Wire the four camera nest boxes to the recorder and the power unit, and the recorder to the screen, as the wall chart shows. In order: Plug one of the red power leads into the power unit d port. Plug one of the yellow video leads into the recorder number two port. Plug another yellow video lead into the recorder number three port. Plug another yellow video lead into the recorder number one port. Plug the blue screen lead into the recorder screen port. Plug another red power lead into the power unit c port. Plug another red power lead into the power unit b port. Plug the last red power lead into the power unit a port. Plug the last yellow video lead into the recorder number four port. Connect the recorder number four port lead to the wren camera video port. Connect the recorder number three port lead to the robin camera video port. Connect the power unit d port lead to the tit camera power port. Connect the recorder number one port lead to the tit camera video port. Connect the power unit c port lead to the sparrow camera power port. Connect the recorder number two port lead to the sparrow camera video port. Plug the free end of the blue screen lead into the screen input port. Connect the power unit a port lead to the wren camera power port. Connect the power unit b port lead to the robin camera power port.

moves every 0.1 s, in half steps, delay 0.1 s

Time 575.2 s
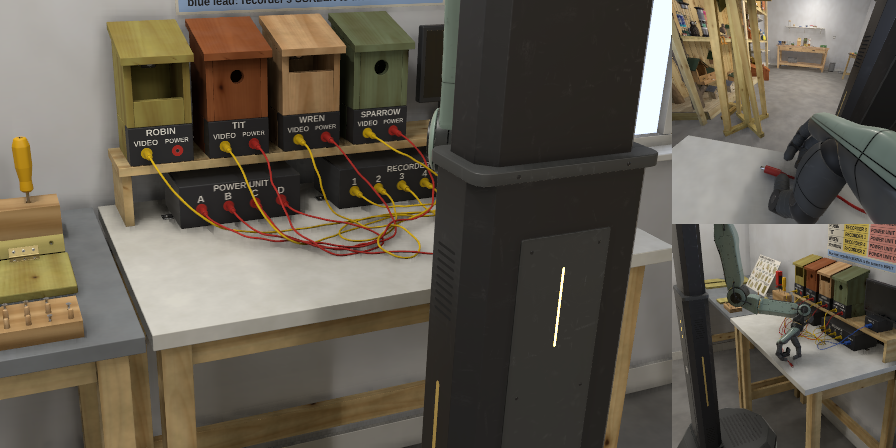C522 R610656619550586513525500403012t522534629i523579631m508552589r487548579e550588560

R504518502
R500516500t500502500i500498500
R500512500t500505500i500494500
R500506500
Ri501495500
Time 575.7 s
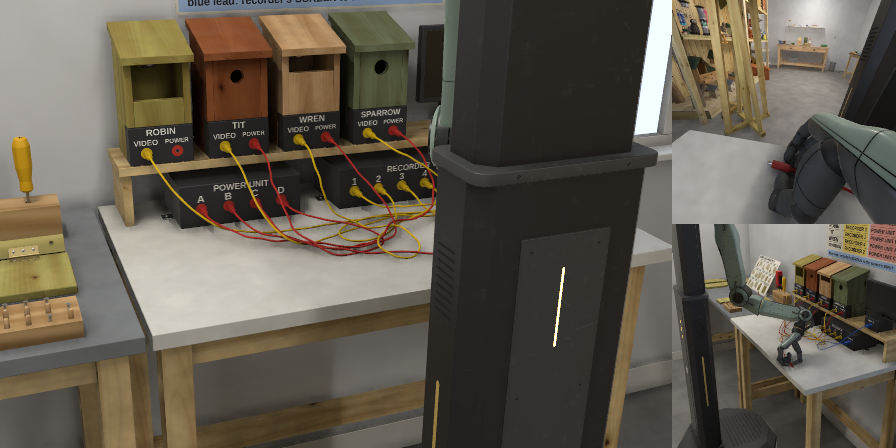C522 R611660620550586513525500403008t523536628i524575631m508552589r487548579e550588562

Ri501495500
Ri501495500
Rt499502500i500495500
Rt499503500i500495500
Rt499504500i500495500
